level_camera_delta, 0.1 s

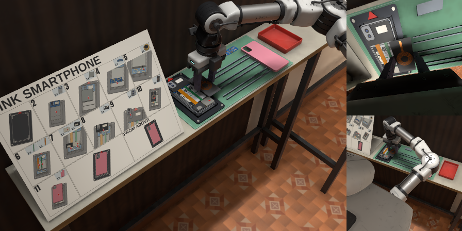R 99 739 819, 0 100 0, 76 0 65, 49. Base. Camera 783, 0 74 68, 100 -1 0

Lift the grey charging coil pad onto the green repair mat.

R549497529500500500495 B500500500
